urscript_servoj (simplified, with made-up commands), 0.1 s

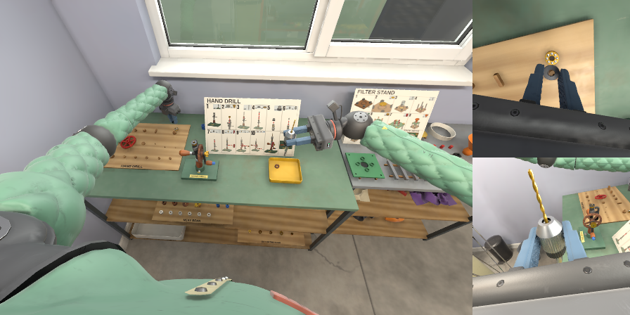R joints 53 49 -71 111 -40 51 -82, 625 -27 408, -30 93 -20, 95 31 1, 32. L joints 49 37 -46 44 57 -77 -17, 919 600 80, 0 0 -100, -25 -97 0, 22. Torso joints 905. Base. Camera 140 21 897, 59 16 -79, 25 -97 0
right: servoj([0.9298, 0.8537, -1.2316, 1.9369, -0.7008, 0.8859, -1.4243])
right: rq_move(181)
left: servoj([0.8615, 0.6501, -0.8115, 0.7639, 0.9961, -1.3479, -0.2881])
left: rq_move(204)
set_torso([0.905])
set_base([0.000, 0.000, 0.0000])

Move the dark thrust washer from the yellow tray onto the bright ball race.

right: servoj([0.9294, 0.8530, -1.2309, 1.9351, -0.6993, 0.8872, -1.4254])
right: rq_move(255)
left: servoj([0.8673, 0.5981, -0.8065, 0.6479, 0.9915, -1.2925, -0.3364])
left: rq_move(210)
set_base([0.000, 0.000, -0.0001])
